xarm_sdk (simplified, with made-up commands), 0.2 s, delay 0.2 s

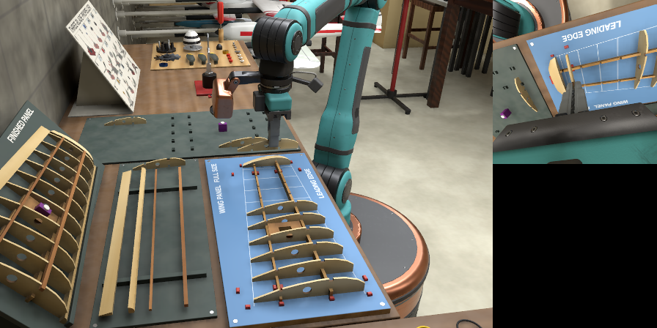R 304 269 86, 0 -1 -100, 4 100 -1, 2. Camera 536 1162 538, -16 -86 -49, -98 19 0
arm.set_servo_cartesian([303.9, 268.7, 85.6, -179.5, 0.2, 177.7])
arm.set_gripper_position(19)

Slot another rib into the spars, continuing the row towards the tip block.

arm.set_servo_cartesian([307.5, 363.9, 77.0, -180.0, 0.0, 177.6])
arm.set_gripper_position(4)
